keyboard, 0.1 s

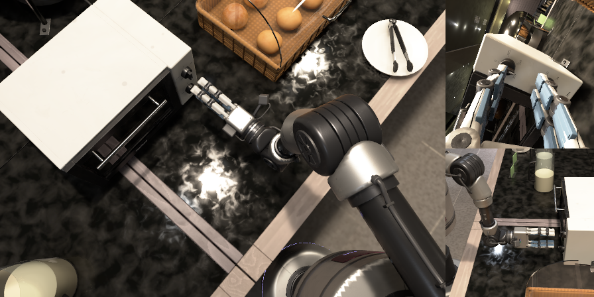R -59 780 380, -75 0 66, 15 98 17, 47. Camera 930, -1 96 27, 100 1 0

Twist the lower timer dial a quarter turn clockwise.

> a2 f15 w3 i1 l1
